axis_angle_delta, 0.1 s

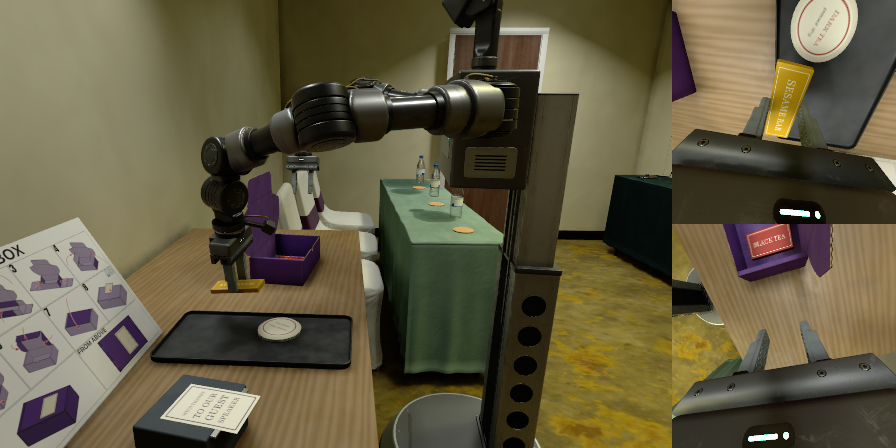R 597 -227 1027, -2 26 -97, 100 -1 -2, 44. L 603 371 929, -1 -17 -98, 7 98 -17, 39. Base. Camera 246 1196 1299, 15 -95 -26, -99 -16 1

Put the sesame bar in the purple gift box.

right position: -0.1 0.0 0.0
left position: -1.5 -6.9 1.5; rotation: -0.29 0.55 0.78 5.1; gripper: 3.1
base: 0.0 0.0 0.0
